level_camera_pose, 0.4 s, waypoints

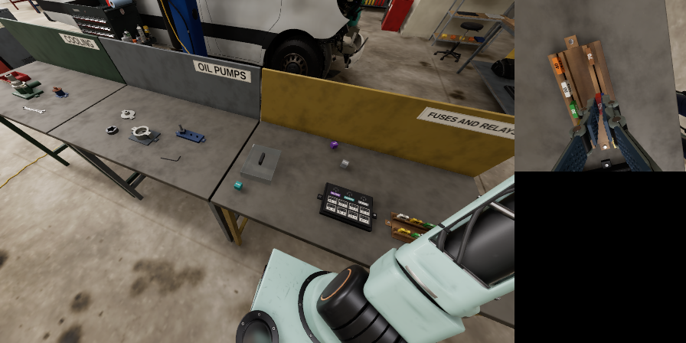R 643 580 151, -1 100 0, -39 0 -92, 8. Base. Camera 677, 0 81 58, 100 0 0
R661645288499600500461500408008 B500500500

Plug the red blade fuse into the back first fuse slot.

R627644306499600500461500408000
